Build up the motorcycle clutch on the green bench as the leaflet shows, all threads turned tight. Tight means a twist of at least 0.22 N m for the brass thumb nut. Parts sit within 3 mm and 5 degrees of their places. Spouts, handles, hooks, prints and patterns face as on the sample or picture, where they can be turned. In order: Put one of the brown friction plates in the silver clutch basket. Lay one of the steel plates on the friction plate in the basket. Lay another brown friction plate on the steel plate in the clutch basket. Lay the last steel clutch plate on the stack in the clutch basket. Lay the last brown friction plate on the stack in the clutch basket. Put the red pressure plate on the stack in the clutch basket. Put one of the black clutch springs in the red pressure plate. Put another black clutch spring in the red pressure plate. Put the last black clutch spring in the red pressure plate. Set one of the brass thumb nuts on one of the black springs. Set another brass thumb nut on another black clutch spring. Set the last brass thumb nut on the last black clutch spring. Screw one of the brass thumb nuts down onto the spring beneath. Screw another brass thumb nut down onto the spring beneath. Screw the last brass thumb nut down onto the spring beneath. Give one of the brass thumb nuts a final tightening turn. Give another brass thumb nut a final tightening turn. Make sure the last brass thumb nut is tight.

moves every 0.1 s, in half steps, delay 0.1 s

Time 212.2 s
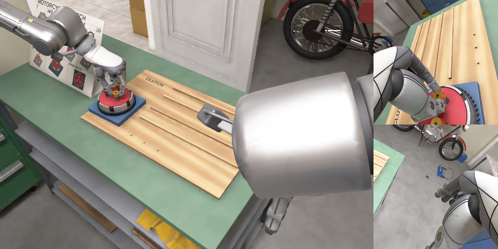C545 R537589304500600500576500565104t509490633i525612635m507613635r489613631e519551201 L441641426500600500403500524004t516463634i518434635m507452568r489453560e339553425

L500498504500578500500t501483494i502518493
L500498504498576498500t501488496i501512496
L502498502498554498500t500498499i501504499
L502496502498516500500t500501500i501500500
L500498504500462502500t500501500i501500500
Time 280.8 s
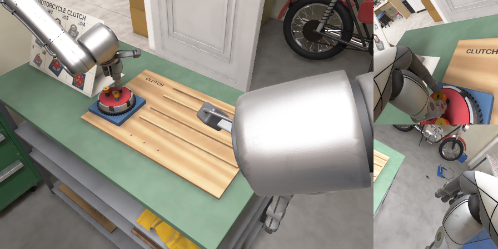C545 R537589304500600500576500565104t509490633i525612635m507613635r489613631e518551201 L442642437499600500503500400005t516465634i517436635m507453573r489456564e365545426

L498500500498608498500t502482495i502515495m500500497
L496500500498608498500t502482494m500500497r500499498e394526496
L496498500498608498500t502483494m500499497r500499499
L496500502498604498500t502483494i503516494r500499499
L498500500498594498500t502484495i503517494e480486492
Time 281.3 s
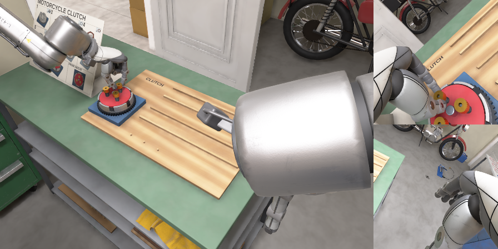C545 R536589304500600500576500565104t509490633i525612635m507613635r489613631e518550201 L442642437498600500417499444005t516464634i517434636m507452568r489454560e342548425

L498498500498566496500t502484495
L498498502498540496500t502484495
L498500500498526498500t502484495
L498500500500522500500t502484495
L498500500500524502500t502484495e558446489
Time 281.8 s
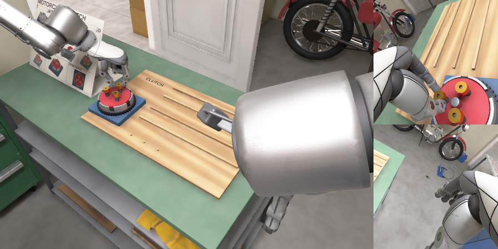C545 R537589304500600500576500565104t509490633i525612635m507613635r489613631e518550201 L442642437500600500401500489005t516464634i517434636m507452568r489454560e345541423

L500500500500524502500t502484495e568442485
L502500502502522500500t502484495
L500498500502522500500t502484495
L496498500500526502500
L496500500500542502500t502483494
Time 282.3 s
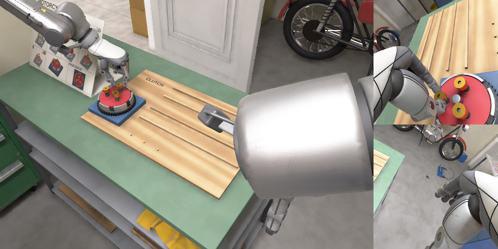C545 R537589304500600500576500566104t509490633i525612635m507613635r489613631e518551201 L442642437500600501401500511005t516464634i517435636m507452568r489454560e348541423

L496500498500560502500
L496498498498572502500
L498498498498588500500t502484495e548556523
L498498498498598500500t501488496i502514495
L498498496498574500500t501495499i501506499
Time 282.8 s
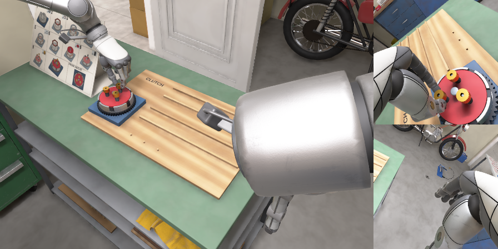C545 R537589304500600500576500565104t509490633i525612635m507613635r489613631e518550201 L442642437501600501427500569005t516464634i517434636m507452568r489454560e354556429

L496498498498536502500t500501500i501500500
L496498500500476502500i500499500e492492498
L496500500500424502500i500499500
L494498500500406502500t500501500e444456483
L496498500502410500500t500502500i500498500
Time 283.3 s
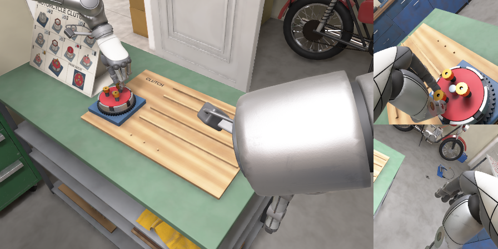C545 R536589304500600500576500565104t509490633i525612635m507613635r489613631e518550201 L442642437499600500420499560008t516465634i517432636m507452568r489454560e349553427

L498498500502422498500t499503500i499497499
L500498500500444498500i499497499e502448482
L500498500500460498500m500500501r500501501
L498498500502466498500t500501500i500499500m500501505r500502505e516462488
L498496496502468498500t500501500i500501500m500501504r500501506
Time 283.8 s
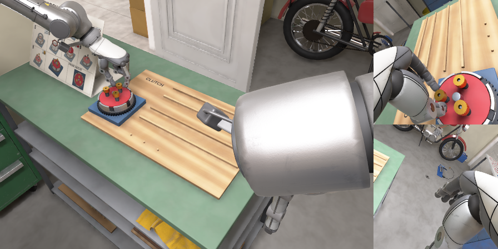C545 R537589304500600500576500565104t509490633i525612635m507613635r489613631e519551201 L442642438499600500400499508012t515468634i516428635m507452568r489454561e348539423

L498498492500470498500m500501508r500500507
L498500494500468498500t500501500m500500505r500501506
L496500500500454500500r500501505
L496500500500432500500m500500502r500501503
L498498500500416498500m500500502
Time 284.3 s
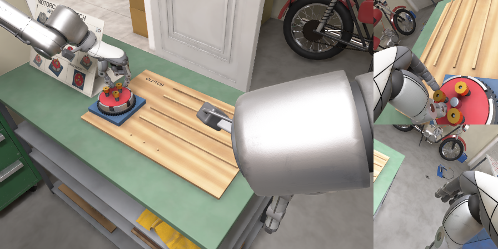C545 R536589304500600500576500565104t509490633i525612635m507613635r489613631e518550201 L442642437498600500404498471013t515469634i516428635m507453576r489456570e339550425

L500496500502404496500m500500502
L502496500502394498500m500500502e560516517
L502498498502392500500m500500502
L502498498502392500500m500500502e604500514
L498500498500392502500
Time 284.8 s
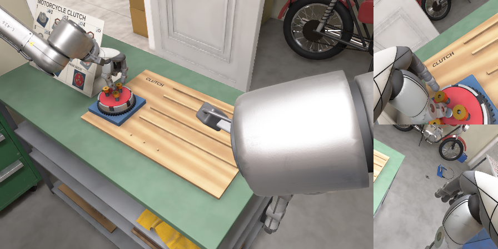C545 R537589304500600500576500565104t509490633i525612635m507613635r489613631e519551201 L442642437501600500466500406012t515469634i516428635m507453579r489456571e354555429

L498498496500400502500t500499500i500502500
L498498496500436504500t501496500i501505500e572496499
L498498496500474504500
L498498498t500499500i500505500
L498498500500498502500t500502500i500505500
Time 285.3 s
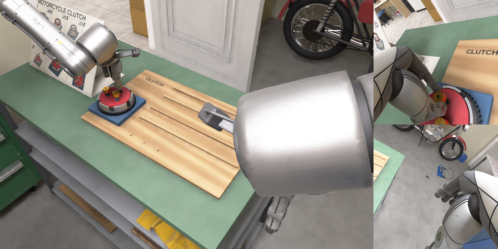C545 R537589304500600500576500565104t509490633i525612635m507613635r489613631e518550201 L442642437501600500525500403008t516467634i517433636m507453580r489456571e368554429

Li500505500
Lt500499500i500502500
L498500498500510500500t501493499i501506498m500500499r500500499
L498500498500548500500t501491498i502508497m500500496r500500497
L498500500500584500500t500493498i501508497
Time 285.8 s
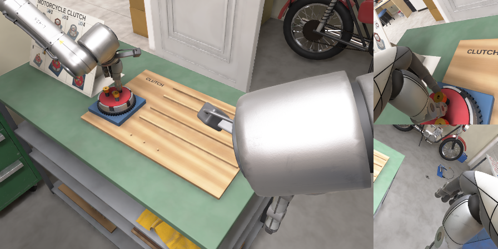C545 R537589304500600500576500565104t509490633i525612635m507613635r489613631e518550201 L442642437500600500518500402007t516467634i517435636m507453579r489456571e364555429

L498498500500600498500t501492498i502510497r500500497e406502496
L498498500500604498500t501490498i502511497m500500497r500500497
L498498500500606498500t501488497i502513496m500500497r500500497
L498498500500596498500t501487497i502515495m500500497r500500497e432494485
L496498500500558498500t501486496i503517494m500500497r500499497
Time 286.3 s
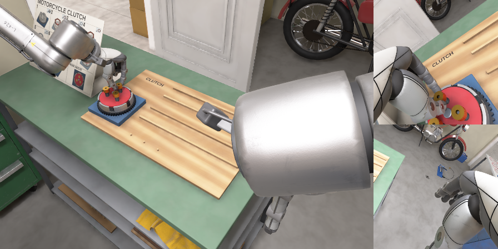C545 R536589304500600500576500565104t509490633i525612635m507613635r489613631e518550201 L442642437499600500433500426005t516466634i517436636m507453574r489456566e342554427

Lt501484495i503518493m500500497r500499497
L498498500498504498500t501485495m500500497r500499497
Lt501485495m500500497
Lt501485495m500499497r500499498
L498498500500504500500t501485495
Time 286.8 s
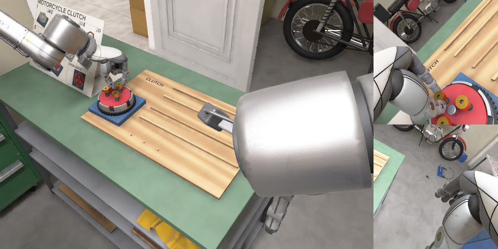C545 R537589304500600500576500565104t509490633i525612635m507613635r489613631e518551201 L442642437500600500422500438005t516465634i517436636m507453569r489455561e340554426

L498498500500516500500t501485495m500499499r500498499
L498498500500526500500t501485495
L498498500500518500500t501485495
Lt501485495
Lt501485495
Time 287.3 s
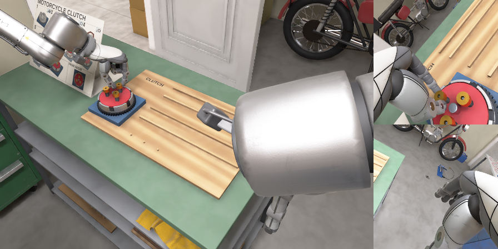C545 R536589304500600500576500565104t509490633i525612635m507613635r489613631e518551201 L442642437500600500415500448005t516465634i517436636m507452568r489453560e339553426

Lt501485496
L498498498500510500500t501485496
L498500498500538500500t501485495
L498500496498568500500t501485495
L500500498498570500500t500485495e534446493
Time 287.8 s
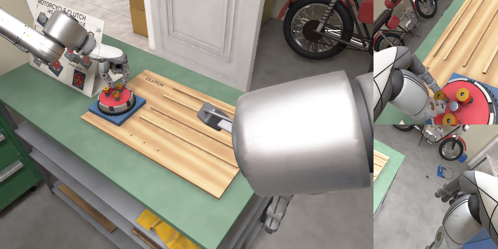C545 R536589304500600500576500565104t509490633i525612635m507613635r489613631e518551201 L442642437499600500404499472005t516464633i517435636m507452568r489453560e339550425

L500498498500554500500t500486496
L500498500502542500500t500488496i503517494e546452493
L500498500502536500500t500486496i503518494e528488501
L498498496500536500500t500486495i503519493
L498498496500540502500t500486496i503518494
